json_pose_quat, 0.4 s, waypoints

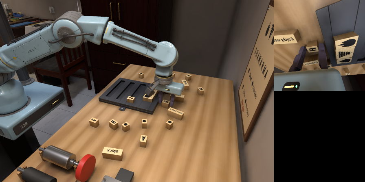R 716 198 29, 1 0 -100, -99 10 -1, 37. Base. Camera 843 -388 449, -32 78 -54, 93 37 -1
{"arm": {"position": [0.716, 0.198, 0.029], "rotation": [0.001, -0.670, 0.742, -0.004], "gripper": 0.037}, "base": [0.000, 0.000, 0.000]}

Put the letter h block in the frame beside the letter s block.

{"arm": {"rotation": [0.001, -0.667, 0.745, -0.004], "gripper": 0.018}}
